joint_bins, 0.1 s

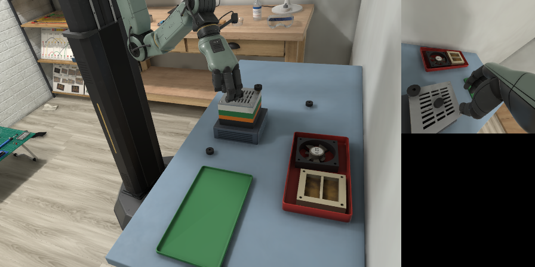R joints 10 -2 127 -19 -93 26, 504 -122 180, 0 1 -100, 74 -68 -1, 38, tips 19 28 148, 31 85 149, 8 84 149, -13 48 80. Torso joints 757. Camera 876 -818 623, -46 66 -60, 86 50 -12

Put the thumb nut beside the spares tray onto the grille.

144 126 128 144 134 104 83 128 128 128 128 128 128 128 128 128 128 128 128 128
